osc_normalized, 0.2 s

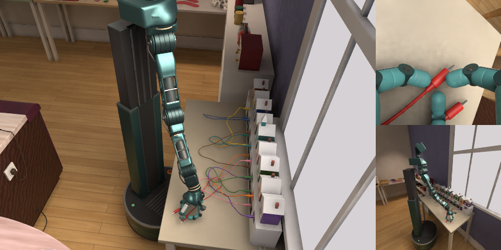R 454 -275 9, 2 -56 -83, -85 -45 28, 22, tips 0 -19 137, 16 9 137, -17 10 137. Base. Camera 939 -867 1309, -47 57 -67, 77 64 2

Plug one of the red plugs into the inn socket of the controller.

[0.004, 0.007, -0.011, 0.000, 0.000, 0.014, 0.85, 0.000, 0.028, 0.000, -0.022, -0.013, 0.000, 0.019, -0.015, 0.000, 0.000, 0.000, 0.000]
